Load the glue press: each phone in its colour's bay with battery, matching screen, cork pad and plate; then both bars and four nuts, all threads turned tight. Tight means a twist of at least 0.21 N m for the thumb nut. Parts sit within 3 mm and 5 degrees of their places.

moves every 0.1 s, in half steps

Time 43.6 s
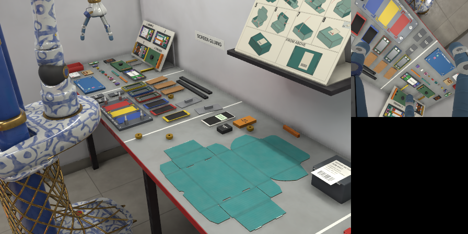C528 R405615683500600500429500570142t500418647i571541647m429541647e377541607

hold
R500494500
R500480500e500482500
R500464500e500464500
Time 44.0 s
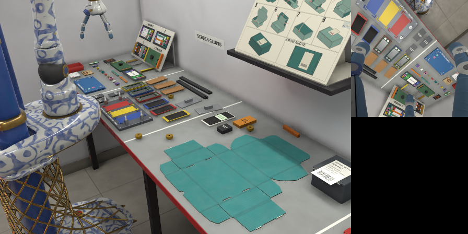C528 R405612683500600500429500570142t500418647i571541647m429541647e377540607

R500454500e500456500
R500454500e500458500
R500460500e500460500
R500472500e501462502
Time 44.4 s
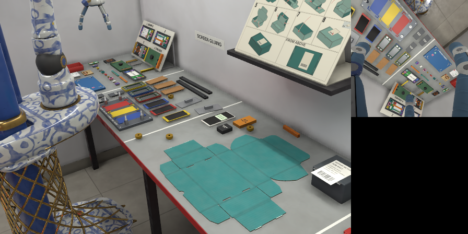C528 R405603683500600500429500570142t500418647i571541647m429541647e377531607

hold
hold
hold
hold
hold
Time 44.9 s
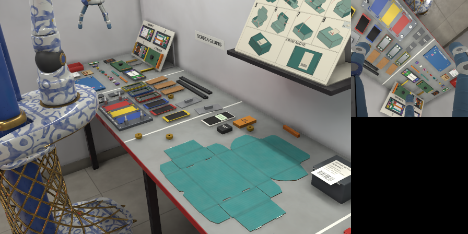C528 R405602683500600500429500570142t500418647i571541647m429541647e377528607

B500501498
B499507488
B497517472
B495526457
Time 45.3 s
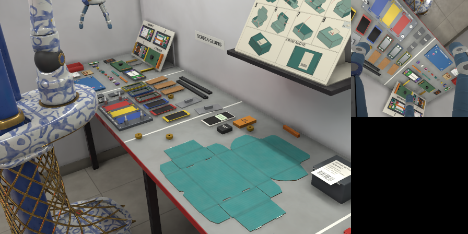C528 R406602683500600500432500573142t500418647i571541647m429541647e375528608

B495532447
B495535442
B495534444
B495529452
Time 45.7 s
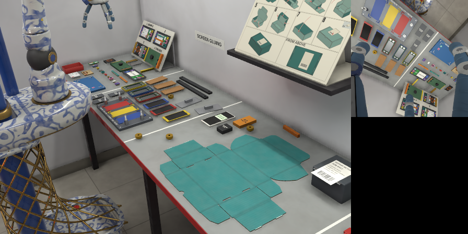C528 R410602684500600500445500583142t500418647i571541647m429541647e367528615

R501498497 B497521465
B498511481
hold
hold
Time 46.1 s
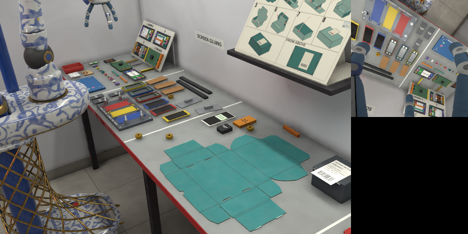C528 R412602684500600500451500587142t500418647i571541647m429541647e364528618

hold
hold
hold
hold
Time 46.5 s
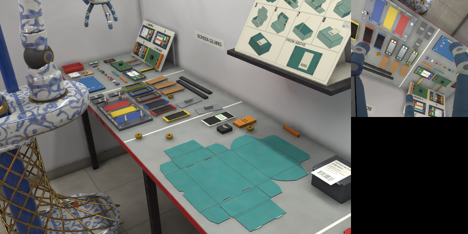C528 R412602683500600500451500587142t500418647i571541647m429541647e364528618

R507524514500492500500t500503500i497499500m503498500
R517550530500482500500t500509500i493496500m507496500
R524570542500468500500t500512500i490494500m510494500
R528582549500458500500t500510500i491494500m509495500
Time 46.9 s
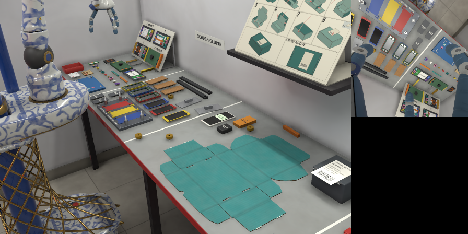C528 R415611689499600499439500579131t500426647i564537647m436537647e368529626

R532590552502450499500t500508500i491495500m509495500
R530592553502442499500t500506500i491495500m509495500
R530590553502438499500t500505500i491495500m509495500
R530590553501436497500t500505500i493496500m503498500
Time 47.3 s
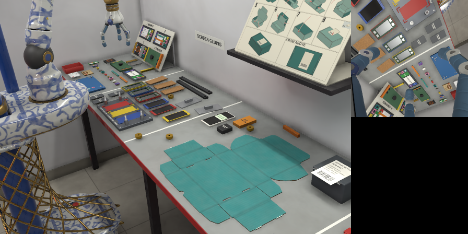C528 R421631701499600499412499548109t500436647i553531647m447531647e378536641

R530592553501434497500t500507500i497498500m503498500
R530592553502432499500t500503500i500500499m500500499
R530590555502434499500t500503501i491495500m510494500
R530590555502436499500t500498500i499499500m501500500
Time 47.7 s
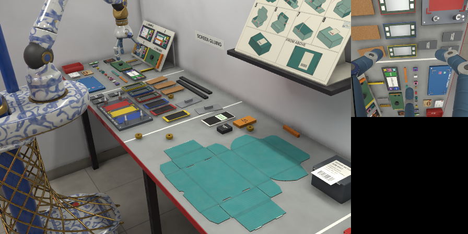C528 R427649711499600499400499505101t500441647i550529647m449529647e390547654

R530592553502440499500t500503499m501499500
R529594551504446499500t500508499i493496499m508495499e541572549
R524596542504454499500t500502500i501501500m499500500
R517594530501462497500t500501500
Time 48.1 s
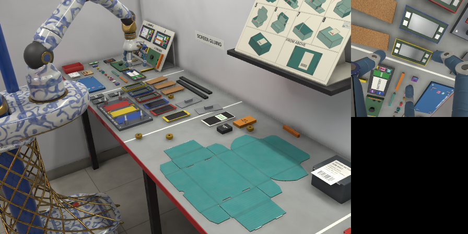C528 R433673723499600499409499460087t500446647i544525647m456525646e400564665

R511582517501476497500t500498500m495503500
R505560507504490499500
R501532502
R500510500
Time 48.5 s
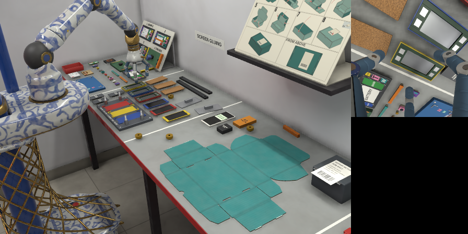C528 R435686725500600500414500450095t500444647i548528647m451528647e404573669

hold
hold
hold
hold
R500506500t500506500i496498500m505497500
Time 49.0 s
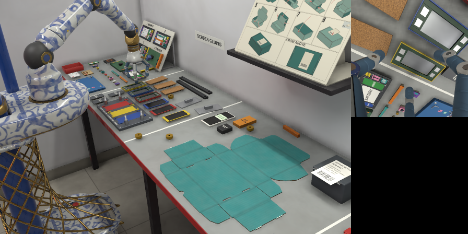C528 R435687725500600500414500450096t500444647i548528647m451528647e404573669

R500514500t500511500i491495500m510495500
R500518500t500504500i496498500m504498500
R500518500500498500500i500499500
R500518500t500503500i497498500m503498500
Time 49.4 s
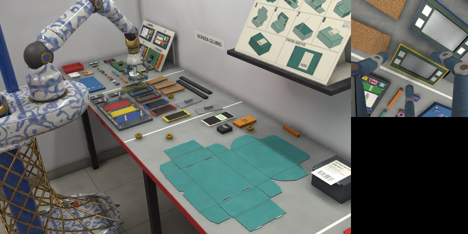C528 R435691725500600500414500449084t500450647i543525647m457525647e404575670

R500518500t500504500m504497500
R498518501t500507499i491495499m509495499
R498518501t500502500i498499500m502499500
R500516500
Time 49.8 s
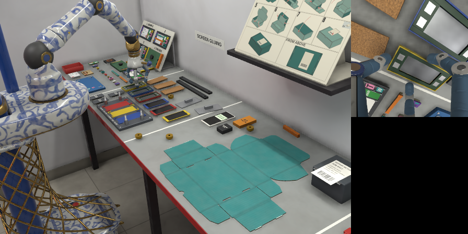C528 R435695726500600500414500449071t500455646i538522647m463521646e405578671

R500516500
R500510500i501501500
hold
hold
Rt500506500i495497500m505497500
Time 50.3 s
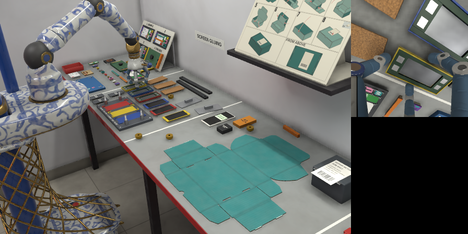C528 R435696726500600500414500449074t500455647i539523647m461522647e405580672

R500500500t500511500i490494500m510494500
Rt500503500i498499500m502499500
Rt500502499i496497499m505498499
Rt500503498i494496498m506497498
Rt500507499i491495498m509495498
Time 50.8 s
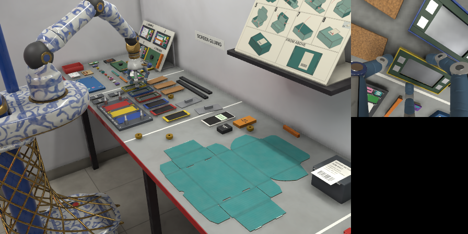C528 R435697726500600500414500449065t500459646i536520647m465520646e405580672

R500500500
hold
Rt500505499
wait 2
R500472500
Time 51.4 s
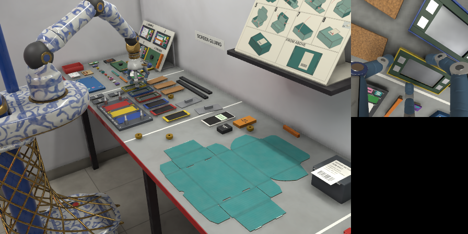C528 R435697726500600500414500449064t500461647i535520647m465520646e405580672

R499442496501504502500
R495424474501524502500
R491422452500548500500e468422469
R484446427500572500500e461424469
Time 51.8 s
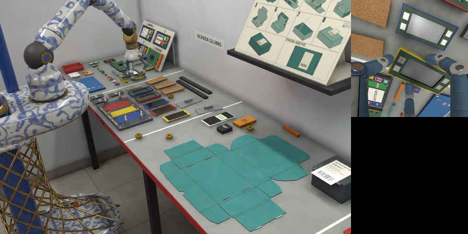C528 R433680719500600501404501472064t500461647i535520647m465520646e402567667

R480476409500588500500e463436469
R481494405498596501500i491497499e467450474
R480498409499600503500e469460479
R482500415499598503500e470466483
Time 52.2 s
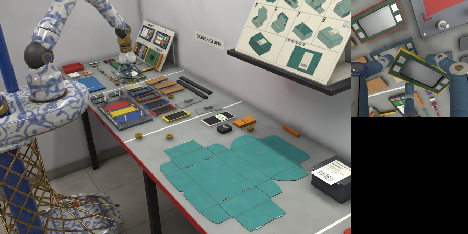C528 R429679699501600501410500544064t500461647i535520647m465520646e394554660

R484500419498596501500e472472487
R482500421498598501500e474474486
R482500421500598500500e476478487
R484500421501598502500e479480488
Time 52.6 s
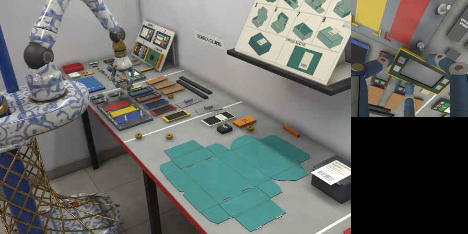C528 R425679681501600501464499593064t500461647i535520647m465520646e388548657

R484498421499598503500e483482487
R484500421498596501500e486484484
R481500418498596501500e489486483
R480500409501598502500e494484479
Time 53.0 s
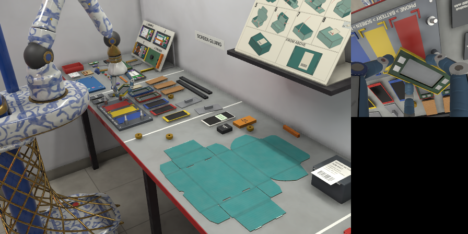C528 R421679663501600500537499593064t500461647i535520647m465520646e385544653

R481506407500594500500i492496498m509497499e506488476
R481528413498586501500e533502480
R484550427498574501500e567520480
R493560456498546501500e582532479
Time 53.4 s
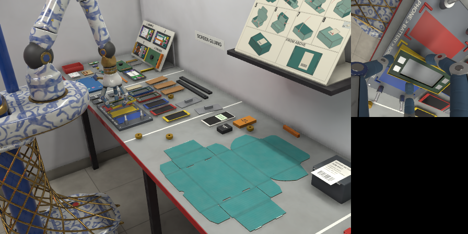C528 R418685647501600499581500558064t500461647i535520647m465520647e393545647

R498554482500518500500e579534476
R499532496e547522483
R498508501500500500500e516506492
Re501500497
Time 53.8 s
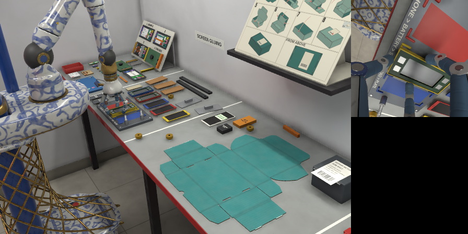C528 R417692645501600499586500551064t500461647i535520647m465520647e404549644

hold
hold
R503502503503502501500
R506506504503504501500
